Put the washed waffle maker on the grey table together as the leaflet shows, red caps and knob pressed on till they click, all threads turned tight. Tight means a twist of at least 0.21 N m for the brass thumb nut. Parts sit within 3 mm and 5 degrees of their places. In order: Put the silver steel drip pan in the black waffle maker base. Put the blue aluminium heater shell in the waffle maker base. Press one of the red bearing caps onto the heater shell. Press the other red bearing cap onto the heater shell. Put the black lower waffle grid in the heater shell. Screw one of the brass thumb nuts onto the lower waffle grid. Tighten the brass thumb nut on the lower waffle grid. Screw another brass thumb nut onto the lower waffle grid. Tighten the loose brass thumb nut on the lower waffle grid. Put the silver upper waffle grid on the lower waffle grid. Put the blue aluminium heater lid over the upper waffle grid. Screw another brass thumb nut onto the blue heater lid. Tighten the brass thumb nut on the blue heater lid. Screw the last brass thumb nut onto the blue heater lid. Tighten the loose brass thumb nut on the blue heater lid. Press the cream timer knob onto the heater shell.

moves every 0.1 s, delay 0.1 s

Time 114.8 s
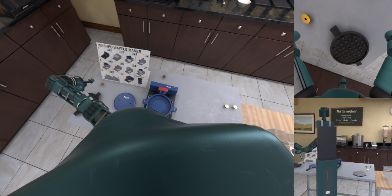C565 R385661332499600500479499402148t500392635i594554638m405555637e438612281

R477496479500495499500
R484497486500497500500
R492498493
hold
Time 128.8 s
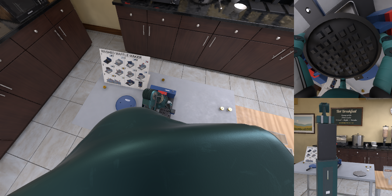C565 R520674313500600499403500476148t500405644i582547644m418547645e497645250

Rt502542509i458461508m526477509
Rt502542509i458461508m525477509
Rt502542509i458461508m525477509
Rt502542509i458461508m525477509
Rt502542509i459460508m525477509
Rt502542509i459460508m525477509
Rt502542509i459460508m525477509
Rt502542509i459460508m525477509
R500499500t502542509i459460508m524477509
R500501500t502542510i459460509m524477509
R500503500t502543510i459460509m524477509
R500503499t502543509i459460508m524477509
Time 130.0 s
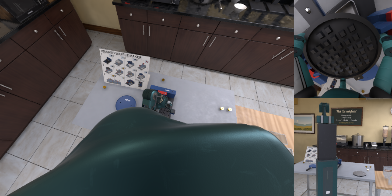C565 R520675313500600499403500476148t500405644i582547644m418547645e496645250

R500502499t502543510i459460509m524477509
Rt502542509i459460508m524477509
Rt502542509i459460508m524477509
Rt502543509i459460508m524477509
Rt502543510i459460509m524477509
Rt502543510i459460509m524477509
Rt502543510i459460509m523477509
Rt502543510i459460509m523477509
Rt502543509i459460508m523477509
Rt502543509i459460508m523477509
R500503499t502536510i459466510m523483509
Rt501517506i483486508m509491505
R500502499t500499500i500500501m500500501
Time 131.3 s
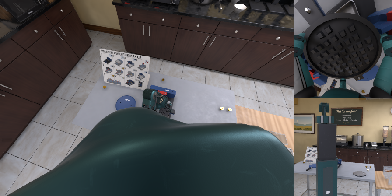C565 R520675313500600498403499476148t500405645i582547644m418547644e497645250

Rt500499499i501501499m499500499
R500500499t500499499m499501499
hold
Rt500502502i501501500m499501500
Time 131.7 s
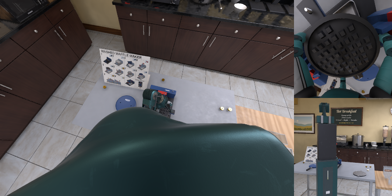C565 R520675313500600498403500476148t500402643i584549643m416549643e497645250

Rt500510506i492496505m509495505
Rt500519508i480488509m521488509
Rt500524508i472484510m528484510
Rt500515506i483490508m517490508
Rt500510505i489494506m511494506
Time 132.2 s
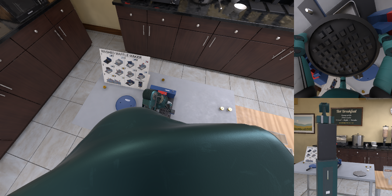C565 R520675313500600499403500476148t500404645i584548643m416548644e496645250

Rt500509504i490494505m510494505
Rt500508503i492495504m508495504
Rt500506503i495497503m505497503
Rt500504502i497498502m503499502
Rt500502501i499499501m501499501
Rt500501500i499500500m501500500
Rt500499499i500500499m500500499
Rt500499499i501501499m499501499
R499493500t500498499i502501499m498501499
R499483500t500496497i504502498m496502498
R500478500t500491493i507504497m493504497
R500479500t500493494
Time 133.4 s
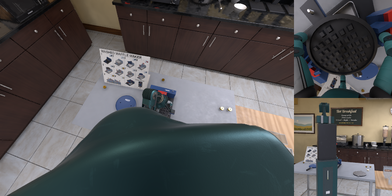C565 R520672313500600499403500476148t500401643i586550642m414550642e497645251

R500486500i504502498m496502498
Rm499501499
R500499500
hold
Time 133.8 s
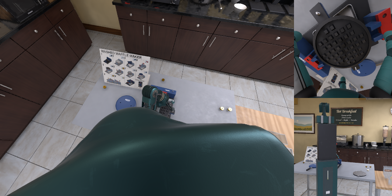C565 R520666313500600499403500476148t500394637i592553639m408553639e497645255

Rt500501501
R501498505500499500500t500507506i494497504m505497503
R503495511500498500500t500512509i490494507m510494507
R505494521500497500500t500511508i490494507m510494507
R507495530500495500500t500510507i492495506m508495506
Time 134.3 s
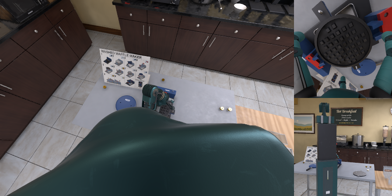C565 R521665315500600499403500475148t500400642i588551642m412551642e497645257

R509497536500494500500t500507506i490494507m510494507
R510497540500493500500t500507505i490494507m510494507
R509497541500493500500t500508504i490494505m510494505
R509498541501493500500t500509502i490494502m510494502
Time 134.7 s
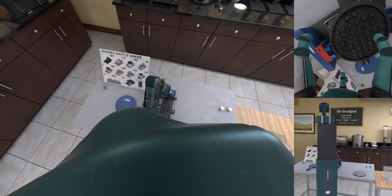C565 R524663329500600498406500467148t500411650i577544650m423544650e499642270

R509498541501492500500t500508502i491495501m509495501
R510498541501492500500t500506500i490494500m511494500
R509499541501491500500t500505500i490494500m511494500
R509499542501491500500t500507500i490494500m510494500
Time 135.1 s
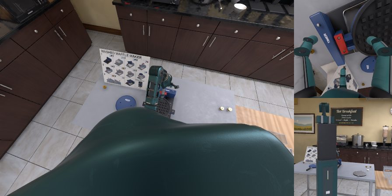C565 R528662347500600498410499456136t500421653i565537653m435537652e502637283

R509499542501491500500t500509500i490494500m510494500
R509499542501490500500t500509500i490494500m511494500
R509500541502490500500t500509500i490494500m511494500
R508500541502489500500t500509500i490494500m511494500
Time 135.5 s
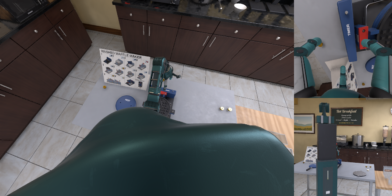C565 R531662365500600498417499444110t500431653i552530653m448530652e505629296

R507500542501488500500t500509500i490494500m511494500
R507499542501487500500t500509500i490494500m510494500
R507500540501486500500t500509500i490494500m510494500
R505501535502486500500t500510500i490494500m510494500
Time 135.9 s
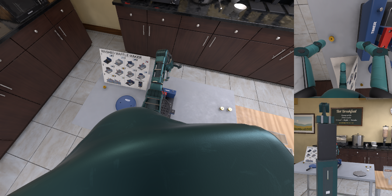C565 R534662382500600498428499431084t500442653i541523653m461523652e509618308

R504500528502488500500t500510500i489494500m510494500
R502500519501491500500t500512500i495497500m504497500
R501500511501494500500t500512500i495497500m504498500
Rt500512500i498499500
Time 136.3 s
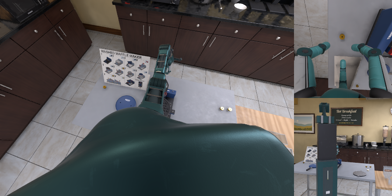C565 R536662395499600499441499419059t500454653i529517653m471517652e511606316

Rt500502499i497498499m503498499
Rt500511496i485491494m515491494
Rt500504500i499500500m500500501
R499503500t500507499i494496498m506497498
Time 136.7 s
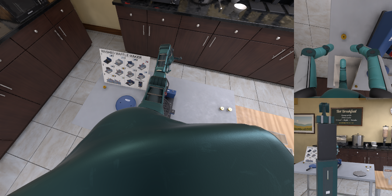C565 R536662396500600500443499418045t500464652i524514651m476514651e512605317

R499509500t500500502i508504503m492504503e499509500
R500517500e499518500
R500523500e500523500
R500527501e500522500
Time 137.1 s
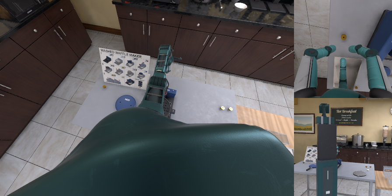C565 R536663396500600500443499418042t500469652i525514652m475514652e512606317

R500526500e500522500
R500522500e500522500
R500521500e500523500
R500522500e500523500
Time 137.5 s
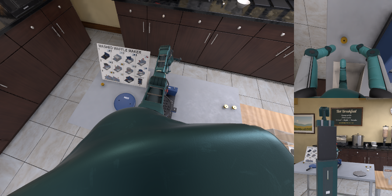C565 R536664396500600500443499418046t500469653i527516653m473516653e512606317

R500522500e500523499
R500520500e500523499
R500516500e500522500
hold
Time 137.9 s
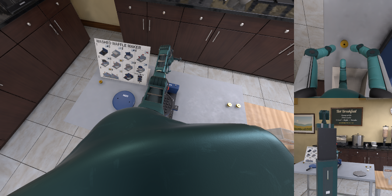C565 R536664396500600500443499418046t500469653i527516653m473516653e512606317

hold
R500499500
hold
hold
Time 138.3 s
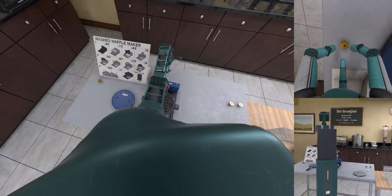C565 R536662396500600500443500418046t500469653i527516653m473516653e512605317

hold
hold
hold
R502507497500500499500
R505514495
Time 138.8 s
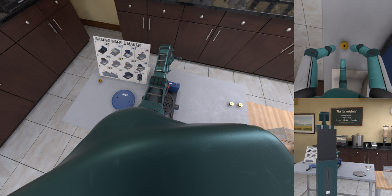C565 R536663396500600500443500418046t500469653i527516653m473516653e512605317

R505517496
R503516498501500500500
R501513499
R500511499
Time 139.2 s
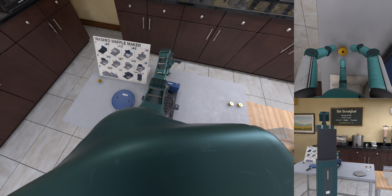C565 R537669394500600500443500418046t500469653i527516653m473516653e512607316

hold
hold
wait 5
Rt500506500i495497500m505497500
Rt500511500i490494500m510494500
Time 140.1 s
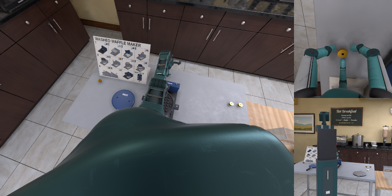C565 R537671394500600500443501418046t500469653i527516653m473516653e512608315

Rt500512500i489494500m511494500
Rt500506500i495497500m505497500
Rt500509496i488493494m512493494
Rt500519490i476486485m524486485
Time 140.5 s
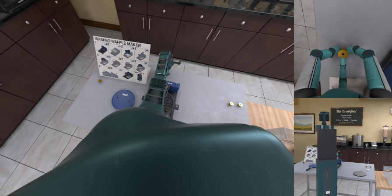C565 R537671394500600500443501418025t500480653i518511653m482511653e512608315

Rt500528483i466480474m534480473
R500499500t500528483i466481474m534480473
R500493500
R500488500
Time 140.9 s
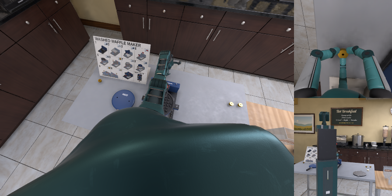C565 R537671394500600500443501418020t500482651i516509651m484509651e512608315

R500490501
Ri467481474
hold
hold
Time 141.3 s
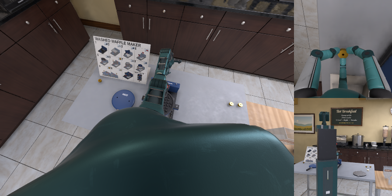C565 R537668394500600500443501418020t500482651i516509651m484509651e512608315

R500498500
R500494499e500495500
R499489499e500489500
R500484500e500482500
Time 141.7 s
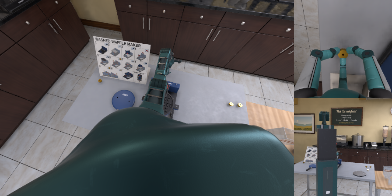C565 R537668394500600500443501418020t500482651i516509651m484509651e512609315

R500479500e500479501
R500474500e500478500
R500472500e500478500
R500475499e500478500
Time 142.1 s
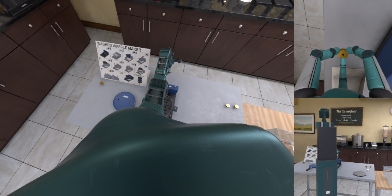C565 R537667394500600501443501418020t500482651i516509651m484509651e512609315

R500477500e500477500
R500477500e500477500
R500476500e500478501
R500478500e500479500
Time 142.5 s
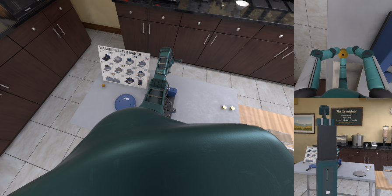C565 R537666394500600500443501418020t500482651i516509651m484509651e512609315

R499480500e500479500
R499481500e500478500
R500478500e500478500
R500477500e500478500
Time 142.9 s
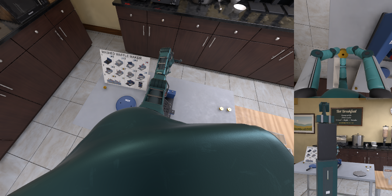C565 R537667394500600500443501418020t500482651i516509651m484509651e512609315

R500478500e500478500
R500479500e500478500
R500478500e500479500
R500479500e500479500
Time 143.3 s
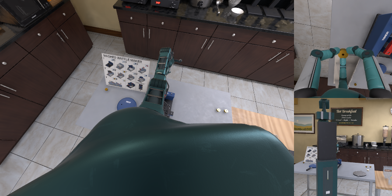C565 R537666394500600500443501418020t500482651i516509651m484509651e512609315

R500479500e500479500
R500482499e500479500
R500486499e500479500
R500493500
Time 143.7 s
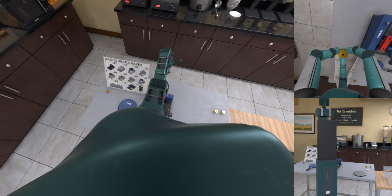C565 R537667394500600500443501418020t500482651i516509651m484509651e512609315

R500497500
hold
hold
hold
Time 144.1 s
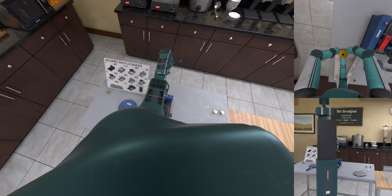C565 R537668394500600500443501418020t500482651i516509651m484509651e512608315

hold
B494500498
B482500495
B467500487
B455501477
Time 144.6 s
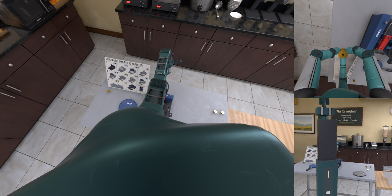C565 R538669393501600500443500418020t500482651i516509651m484509651e513608313

B446502471
B439503470
R502499498 B436503472
B438503475
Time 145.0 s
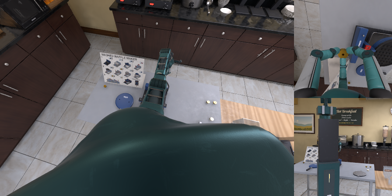C565 R537668394500600500443501418020t500482651i516509651m484509651e512608315

B442503478
B449503481
R498500502 B460503486
B473503491
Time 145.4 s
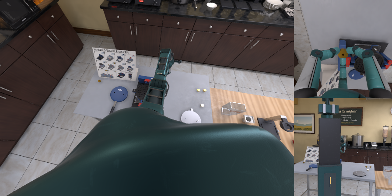C565 R538668394500600501443501418020t500482651i516509651m484509651e512608316

B487503498
hold
hold
hold
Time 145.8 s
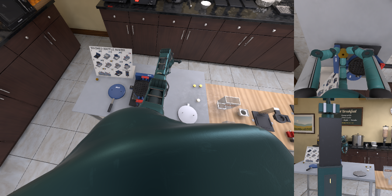C565 R537668395500600501443501418020t500482651i516509651m484509651e511608316

hold
R502498496500500500500
R501498497
hold
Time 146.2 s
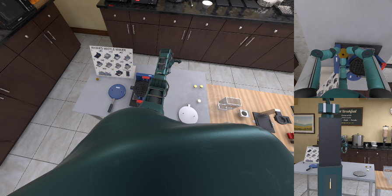C565 R537668394500600500443501418020t500482651i516509651m484509651e512608315

hold
hold
R500500500
R498500496 B500500500
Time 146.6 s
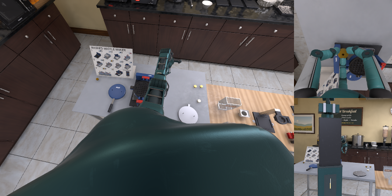C565 R537668394501600500443500418020t500482651i516509651m484509651e512608315

R493502489500498500500
R486506479500495500500
R478510470500493500500
R473513463500492500500t500529482i465480472m535479472
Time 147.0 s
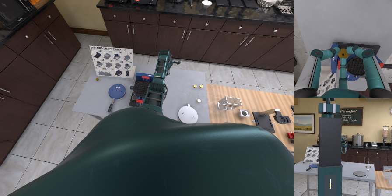C565 R534669390501600500445501416020t500482651i516509651m484509651e510615311

R471514460499492501500t500530480i463479469m537478469
R472515459499492501500m537478469
R473516461499492500500m537478469
R477517467499493500500m537478469
